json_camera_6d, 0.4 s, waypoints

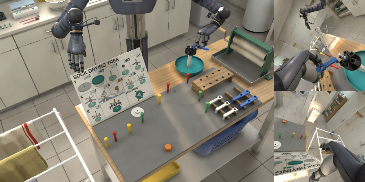R -266 -142 1278, 5 71 71, -2 71 -71, 96, tips 15 -12 123, 21 106 124, 4 106 125, -13 107 122, -28 104 102. L 376 -260 1510, -9 92 38, 90 -9 42, 16, tips 15 -31 124, 24 -61 125, 6 -62 125, -10 -42 56, -22 -41 51. Base. Camera 1984, -5 -71 -71
{"right": {"position": [-0.266, -0.142, 1.278], "rotation": [0.999, -0.026, -0.047, -0.015, 0.709, -0.705], "gripper": 0.096, "thumb": [0.015, -0.012, 0.123], "index": [0.021, 0.106, 0.124], "middle": [0.004, 0.106, 0.125], "ring": [-0.013, 0.107, 0.122], "little": [-0.028, 0.104, 0.102]}, "left": {"position": [0.376, -0.260, 1.510], "rotation": [-0.424, -0.381, 0.822, 0.901, -0.090, 0.424], "gripper": 0.016, "thumb": [0.015, -0.031, 0.124], "index": [0.024, -0.061, 0.125], "middle": [0.006, -0.062, 0.125], "ring": [-0.010, -0.042, 0.056], "little": [-0.022, -0.041, 0.051]}, "base": [0.000, 0.000, 0.000]}

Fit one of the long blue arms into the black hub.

{"right": {"position": [-0.266, -0.142, 1.278], "rotation": [0.999, -0.025, -0.047, -0.015, 0.709, -0.705], "gripper": 0.096, "thumb": [0.015, -0.012, 0.123], "index": [0.021, 0.106, 0.124], "middle": [0.004, 0.106, 0.125], "ring": [-0.013, 0.107, 0.122], "little": [-0.028, 0.104, 0.102]}, "left": {"position": [0.374, -0.257, 1.515], "rotation": [-0.417, -0.387, 0.823, 0.904, -0.080, 0.420], "gripper": 0.001, "thumb": [0.017, -0.049, 0.117], "index": [0.022, -0.052, 0.122], "middle": [0.006, -0.053, 0.121], "ring": [-0.010, -0.041, 0.057], "little": [-0.021, -0.041, 0.051]}, "base": [0.000, 0.000, 0.001]}
